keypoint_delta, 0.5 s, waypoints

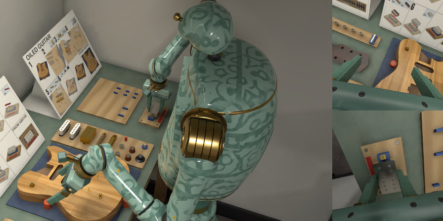R 99 1300 1566, 0 100 1, -95 0 30, 41. L -209 1186 1006, -65 76 7, 11 1 99, 110. Base. Camera 1341, 7 64 77, 99 -11 0

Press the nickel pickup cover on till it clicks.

R500498501490500502509500496 L499500501 B500500500
